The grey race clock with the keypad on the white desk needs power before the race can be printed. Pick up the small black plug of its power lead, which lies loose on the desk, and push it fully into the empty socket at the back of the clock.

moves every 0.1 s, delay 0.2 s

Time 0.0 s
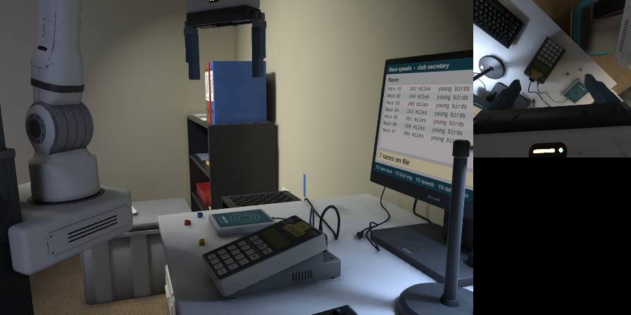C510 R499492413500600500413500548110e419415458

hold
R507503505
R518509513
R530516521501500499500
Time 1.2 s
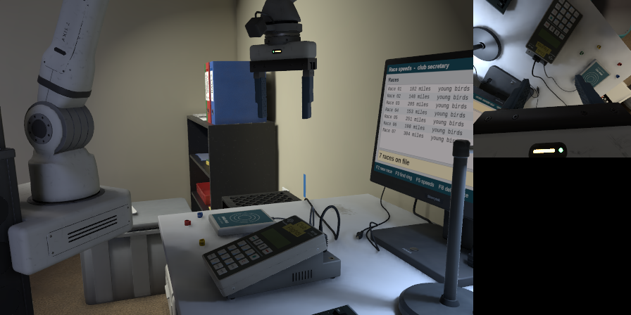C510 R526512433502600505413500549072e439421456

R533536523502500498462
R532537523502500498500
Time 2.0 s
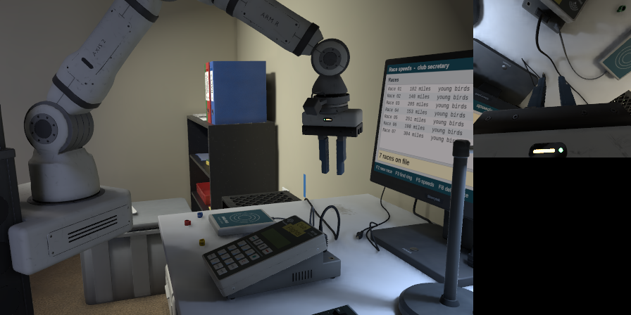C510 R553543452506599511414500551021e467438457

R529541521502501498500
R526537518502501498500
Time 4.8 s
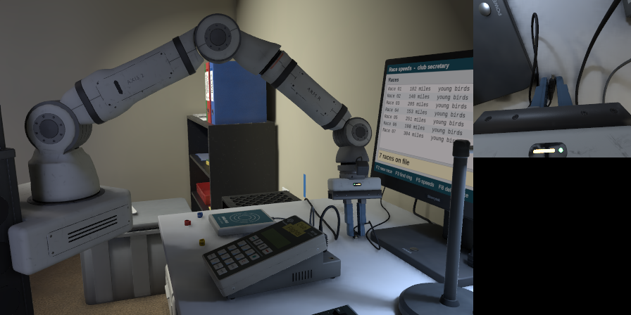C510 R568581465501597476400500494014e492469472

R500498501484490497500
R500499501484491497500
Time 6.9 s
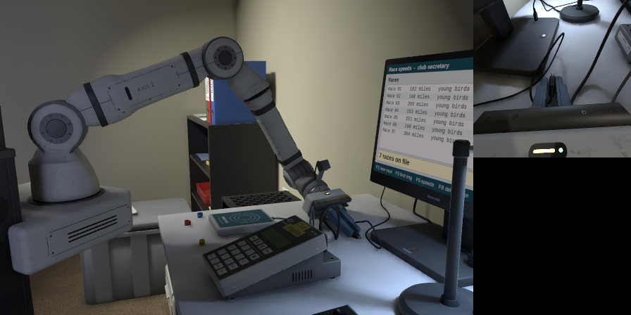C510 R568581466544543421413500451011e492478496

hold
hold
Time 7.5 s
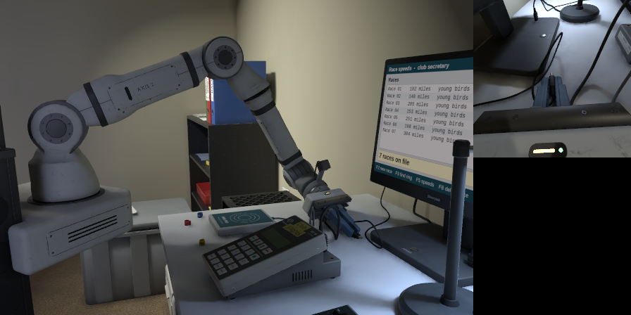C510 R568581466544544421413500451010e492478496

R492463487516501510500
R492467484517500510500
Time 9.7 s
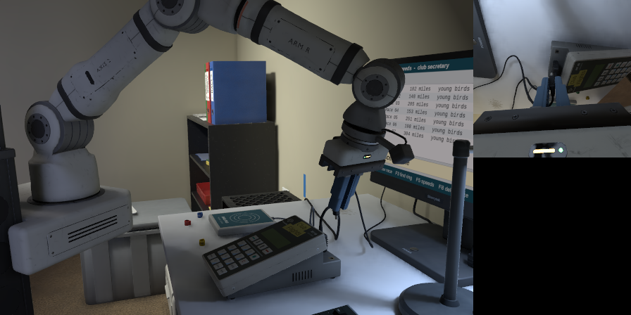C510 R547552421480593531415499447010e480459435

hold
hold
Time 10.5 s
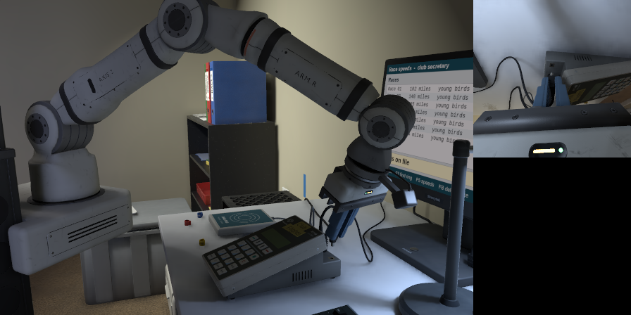C510 R545564419476590537415500447010e483467431

R500509500
hold
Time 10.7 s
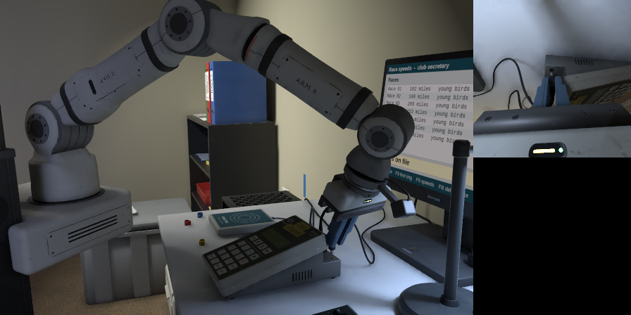C510 R545567419476590537415500447010e484469430

hold
hold
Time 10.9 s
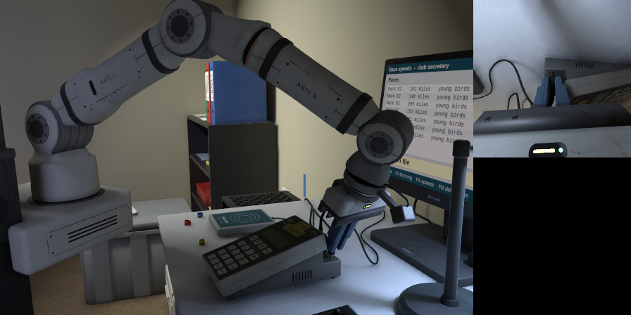C510 R545568419476590537415500447010e484470430

R500505501
R500509502
R499512502
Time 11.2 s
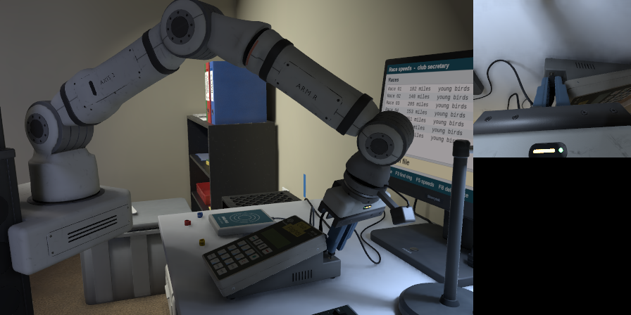C510 R545569419476590537415500447010e484470430

R499515503
R499517503
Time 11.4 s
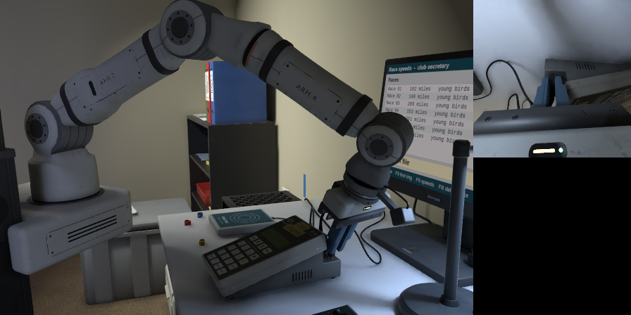C510 R545569419476590537415500447010e485470430

R499517503
R498519504
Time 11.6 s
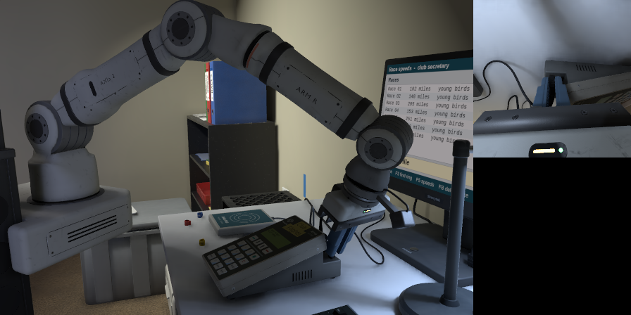C510 R545570419477590537415500447010e485471430

R498520504
R498520504
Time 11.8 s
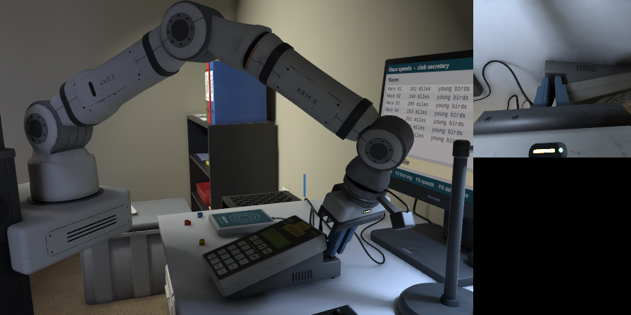C510 R545570419477590538415500447010e485471430

hold
hold
R499513503
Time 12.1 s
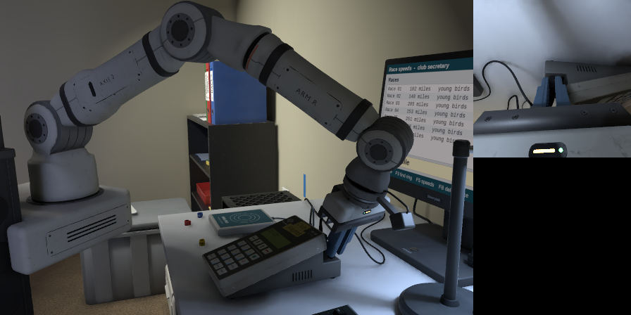C510 R545571419477590538415500447010e485472430

R500507502
R500502501
R500498501
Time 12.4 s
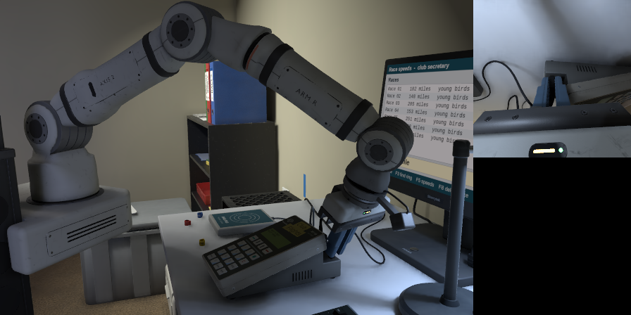C510 R545571419477590538415500447010e485471430

hold
R500497500
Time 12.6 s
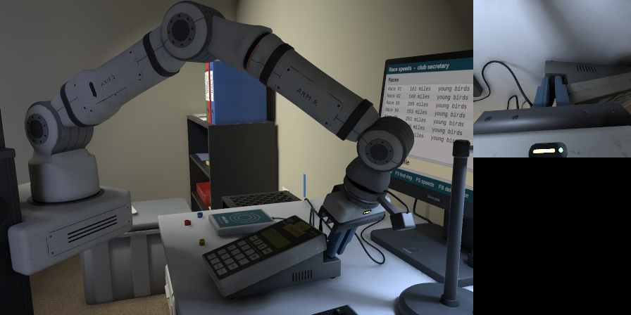C510 R545571419476590537415500447010e485471430

hold
hold
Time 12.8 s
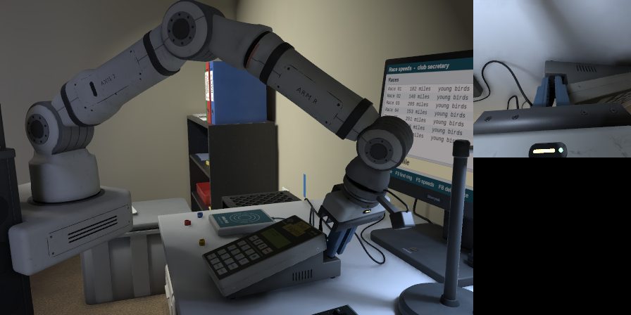C510 R545571419477590537415500447010e485470430

hold
R501500500501500500510
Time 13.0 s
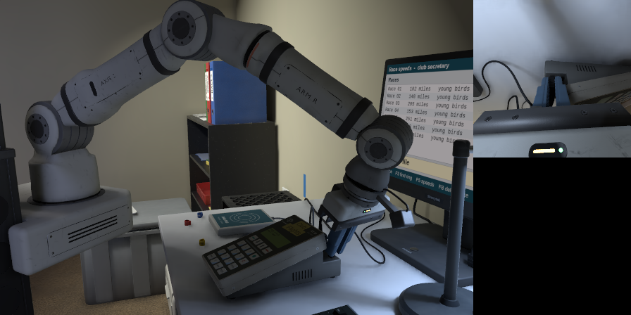C510 R545570419476590537415500447010e485470430

R501501500501500500505
hold
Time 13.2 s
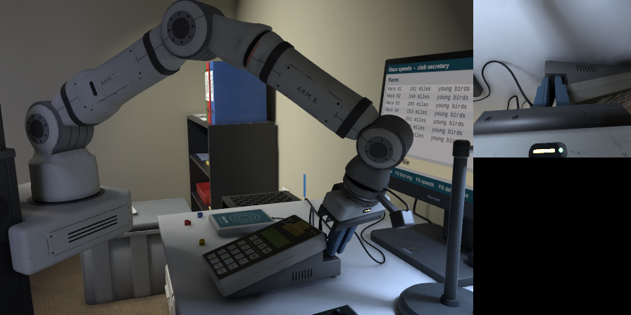C510 R545570419476590537415500447010e485470430

R501499500
R501495499
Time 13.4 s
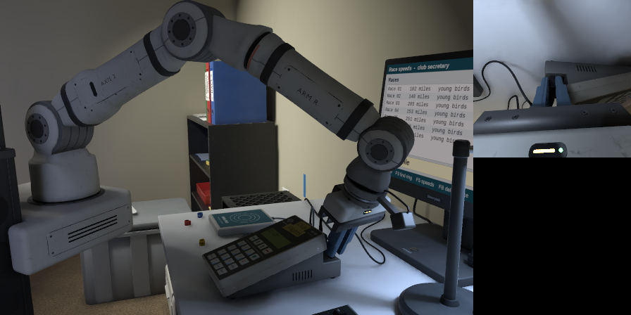C510 R545570419476590537415500447015e485471430

R502489497
R504479494
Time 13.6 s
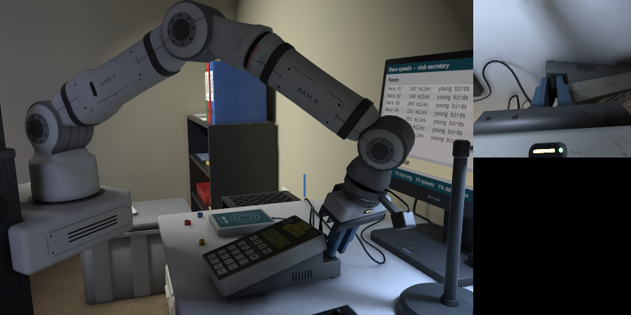C510 R545570419476590537415500447015e485471430

R504471493500500500530
R500460494
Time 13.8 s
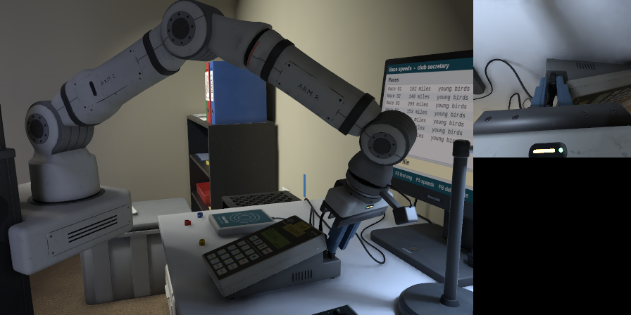C510 R546568418476590537415500447015e485470430

R496451496
R492451499
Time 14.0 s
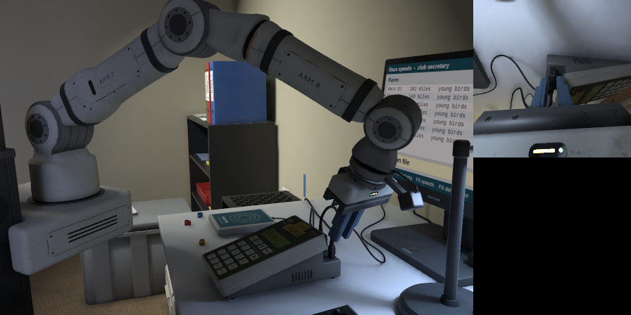C510 R547562417477590537415500447015e484469430

R491461501
R493478501
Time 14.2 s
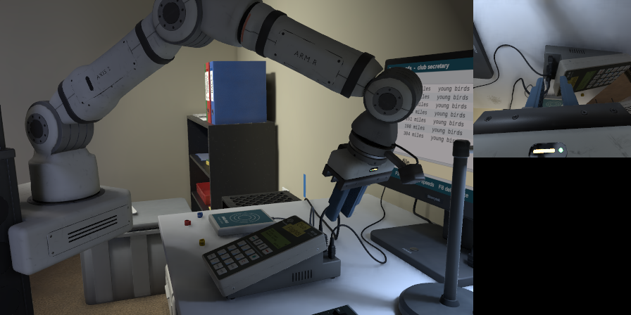C510 R546550416477590537415500447031e481464430

hold
R500500500
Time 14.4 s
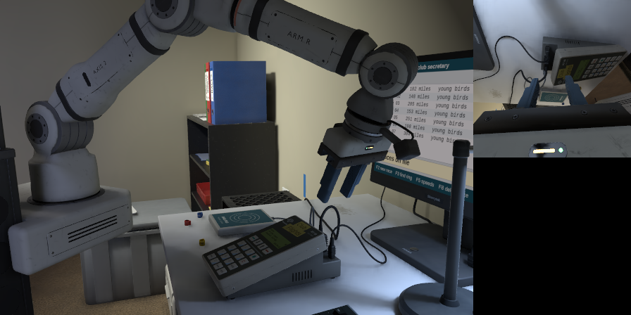C510 R544542416477590537415500447045e478459431

hold
hold
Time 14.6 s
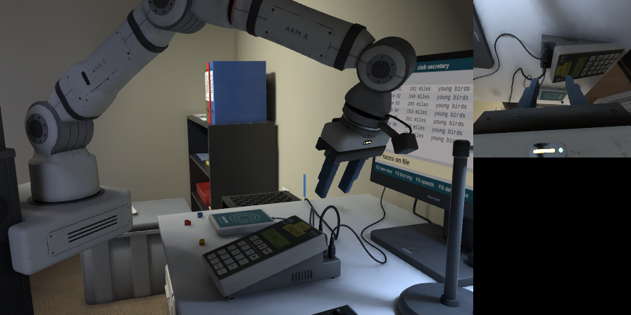C510 R543542416476590537415500447045e477458431

hold
hold
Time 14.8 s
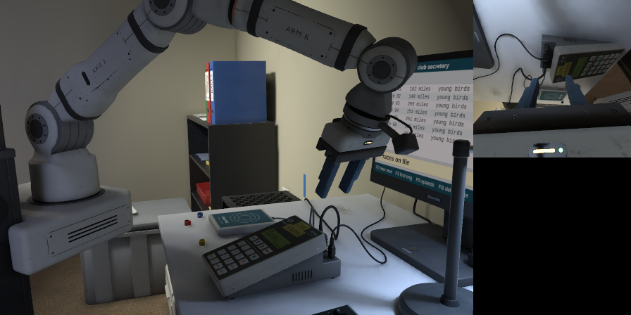C510 R543542416476590537415500447045e477458431

hold
hold
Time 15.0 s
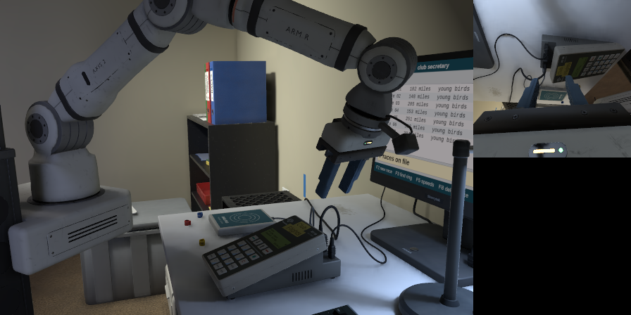C510 R544542416476590537415500447045e477458431

hold
hold
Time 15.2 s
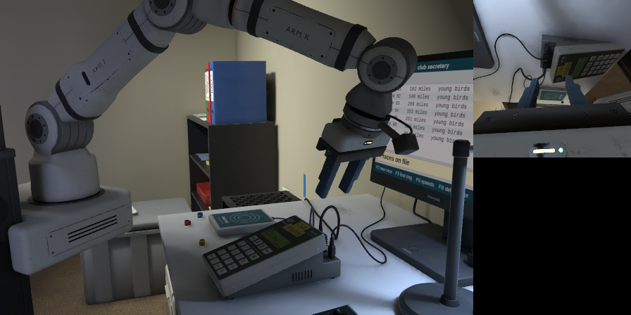C510 R544542416476590537416500447045e478458431

hold
hold
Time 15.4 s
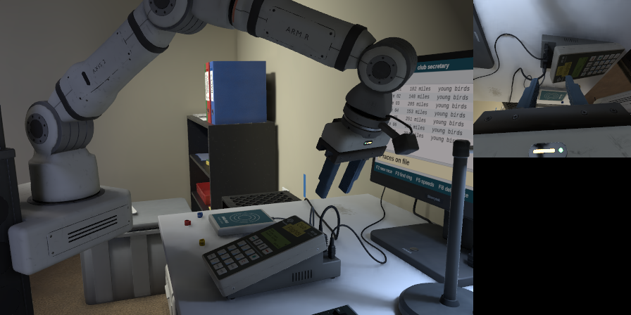C510 R544542416476590537416500447045e478458431

done
